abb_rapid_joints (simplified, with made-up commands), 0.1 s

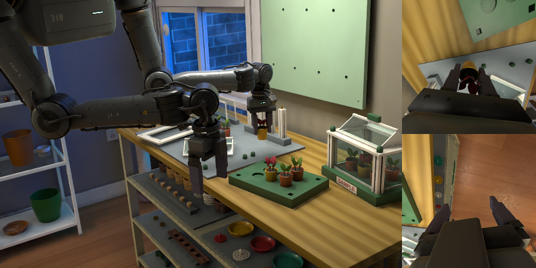R joints 16 -10 -30 79 -2 -98 34, 463 22 176, 0 0 -100, 0 -100 0, 94. L joints 2 5 40 89 32 -94 62, 315 554 125, 0 0 -100, -71 -70 0, 40. Torso joints 654. Base. Camera 1068 -785 643, -58 75 -32, 80 59 -7
T_ROB_R: MoveAbsJ [16.0,-10.0,-30.5,79.2,-2.1,-98.0,34.0], v10, fine, tool0;
T_ROB_R: g_MoveTo 94.0;
T_ROB_L: MoveAbsJ [2.0,4.8,40.2,88.9,32.3,-94.1,62.1], v10, fine, tool0;
T_ROB_L: g_MoveTo 40.0;
Set_torso [653.7];
Set_base [0.0,0.0,0.0];

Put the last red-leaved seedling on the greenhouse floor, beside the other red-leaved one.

T_ROB_L: MoveAbsJ [2.7,5.4,32.6,89.2,33.2,-95.3,65.2], v400, fine, tool0;
T_ROB_L: g_MoveTo 36.0;
Set_base [0.0,0.2,0.0];
